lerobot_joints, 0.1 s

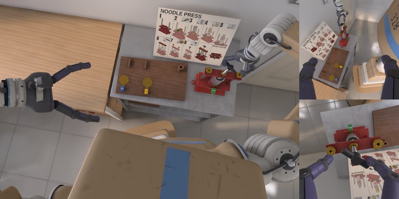R joints 97 66 -118 96 -69 1 65, 338 -472 1093, -1 0 -100, 58 81 0, 66, tips 0 -41 146, 0 42 146. L joints 100 53 -61 128 -59 34 -172, 289 97 1428, -3 -77 -64, -100 5 -1, 126, tips 0 75 146, 0 -74 147. Torso joints 754. Base. Camera 134 -27 1921, 19 -4 -98, -25 -97 0
{"right_j1.pos": 97.1, "right_j2.pos": 66.4, "right_j3.pos": -117.8, "right_j4.pos": 96.3, "right_j5.pos": -68.6, "right_j6.pos": 0.9, "right_j7.pos": 65.0, "right_grip.pos": 53, "right_thumb_x.pos": 0.0, "right_thumb_y.pos": -40.8, "right_thumb_z.pos": 146.1, "right_index_x.pos": 0.0, "right_index_y.pos": 42.2, "right_index_z.pos": 146.2, "left_j1.pos": 100.5, "left_j2.pos": 53.0, "left_j3.pos": -60.5, "left_j4.pos": 127.7, "left_j5.pos": -59.4, "left_j6.pos": 33.8, "left_j7.pos": -171.8, "left_grip.pos": 100, "left_thumb_x.pos": 0.0, "left_thumb_y.pos": 74.6, "left_thumb_z.pos": 146.0, "left_index_x.pos": 0.0, "left_index_y.pos": -74.1, "left_index_z.pos": 146.5, "t1.pos": 754.3, "forward.pos": 0.0, "left.pos": 0.0, "turn_left.pos": 0.0}

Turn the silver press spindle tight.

{"right_j1.pos": 97.3, "right_j2.pos": 66.9, "right_j3.pos": -118.6, "right_j4.pos": 90.2, "right_j5.pos": -67.8, "right_j6.pos": 2.8, "right_j7.pos": 54.4, "right_grip.pos": 54, "right_thumb_x.pos": 0.0, "right_thumb_y.pos": -40.2, "right_thumb_z.pos": 146.0, "right_index_x.pos": 0.0, "right_index_y.pos": 43.8, "right_index_z.pos": 146.1, "left_j1.pos": 100.5, "left_j2.pos": 53.1, "left_j3.pos": -60.5, "left_j4.pos": 127.8, "left_j5.pos": -59.3, "left_j6.pos": 33.8, "left_j7.pos": -171.7, "left_grip.pos": 100, "left_thumb_x.pos": 0.0, "left_thumb_y.pos": 74.6, "left_thumb_z.pos": 146.0, "left_index_x.pos": 0.0, "left_index_y.pos": -74.1, "left_index_z.pos": 146.5, "t1.pos": 754.3, "forward.pos": 0.0, "left.pos": -0.1, "turn_left.pos": 0.0}
